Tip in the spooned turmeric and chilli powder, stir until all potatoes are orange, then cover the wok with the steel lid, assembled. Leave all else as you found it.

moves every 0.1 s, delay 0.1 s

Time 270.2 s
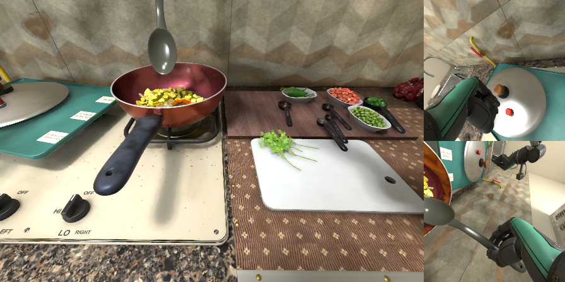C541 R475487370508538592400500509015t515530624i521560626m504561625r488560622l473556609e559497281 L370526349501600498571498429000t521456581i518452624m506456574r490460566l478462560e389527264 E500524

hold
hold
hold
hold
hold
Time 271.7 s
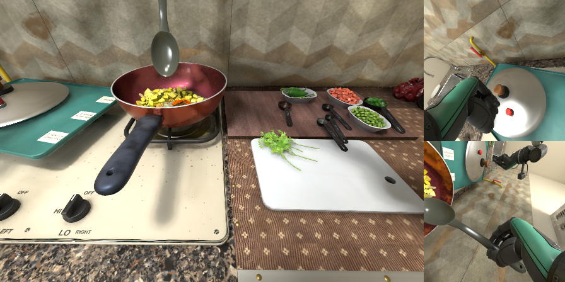C541 R477489371508538592400500509015t515530624i521560626m504561625r487560622l473556609e562498282 L370526349501600498571498429000t521456581i518452624m506456574r490460566l478462560e389527264 E500524

R523522506
R523523506
R523523506
R522522507
R518521511
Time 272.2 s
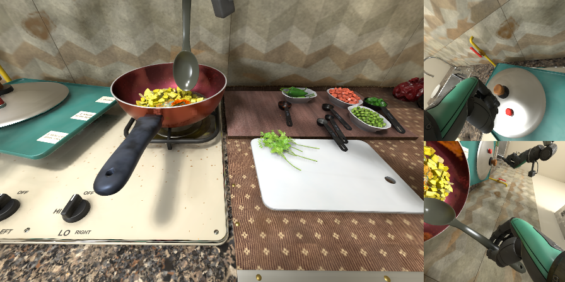C541 R488500374508537592400500508015t515530624i521560626m504561625r487560622l473556609e574504282 L370526349501600498571498429000t521456581i518452624m506456574r490460566l478462560e389527264 E500524

R510519516
R492512520
R474505519e468500508
R462501509e463497507
R460499495t504524492e468494504
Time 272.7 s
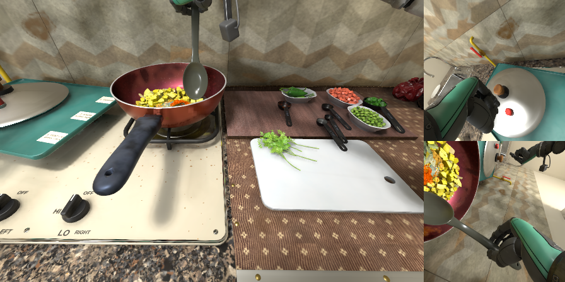C541 R489508382508538592400500508015t513530624i521559625m504561625r487560622l473556609e571508285 L370526349501600498571498429000t521456581i518452624m506456574r490460566l478462560e388527264 E500524

R469499479e486492499
R483498470501500500500
R500498469
R513499476
R523499489
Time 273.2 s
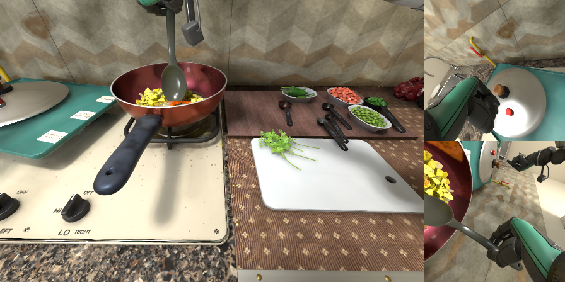C541 R477508373508537592400500508015t514530625i521559626m504560625r487559621l473556609e567504284 L370526348501600498571498429000t521456581i518452624m506456574r490460566l478462560e389527264 E500524

R526500502
R521500519r500500501
R512499531
R496499536e473503508
R481499533r500498499e461502508
